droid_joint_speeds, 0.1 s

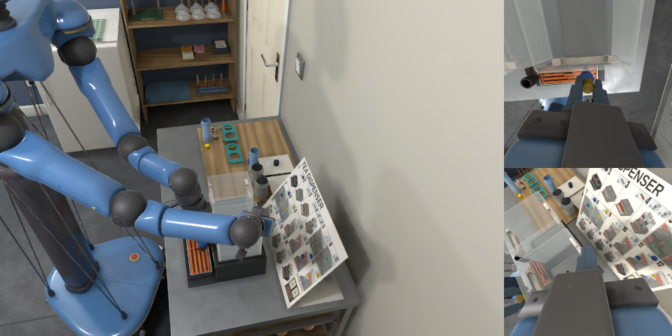R joints 7 55 45 49 -94 -82, 740 -130 268, 13 74 -66, 99 -16 1, 0. L joints -41 44 69 -8 -106 44, 561 -162 211, 18 1 -98, 10 -99 0, 21. Torso joints 710. Base. Camera 785 -861 1194, -8 71 -70, 99 14 3

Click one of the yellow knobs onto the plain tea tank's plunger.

[0.00, 0.00, -0.01, 0.00, 0.00, 0.00, 1.00, -0.02, -0.08, 0.07, 0.00, 0.01, 0.03, 1.00, 0.000, 0.000, 0.000, 0.00]
